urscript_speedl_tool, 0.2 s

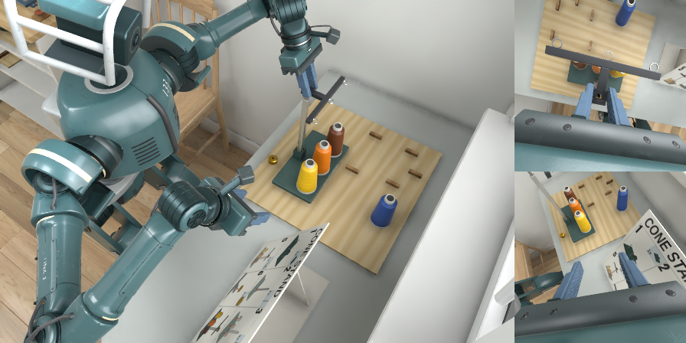R -15 705 424, 49 75 45, 66 1 -75, 60. L 124 707 760, 28 94 -19, -55 0 -83, 23. Base. Camera 1770, -1 81 58, 100 1 0

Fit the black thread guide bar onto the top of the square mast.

speedl(in_tool([0.000, 0.000, 0.000, 0.00, 0.00, 0.00]), a=5) # right
rq_move(117) # right
speedl(in_tool([-0.008, -0.001, 0.011, 0.00, 0.00, 0.00]), a=5) # left
rq_move(255) # left
set_base([0.000, 0.000, 0.00])
